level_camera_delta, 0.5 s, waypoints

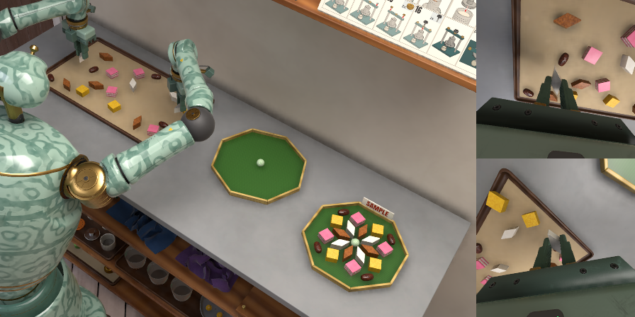R -82 1283 1371, -1 100 0, 38 0 -92, 18. L -440 1280 1598, -1 100 0, 82 1 -58, 18. Base. Camera 1377, 6 74 67, 100 -8 0

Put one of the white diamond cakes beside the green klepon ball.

R631501433500416500498 L572501467500522500498
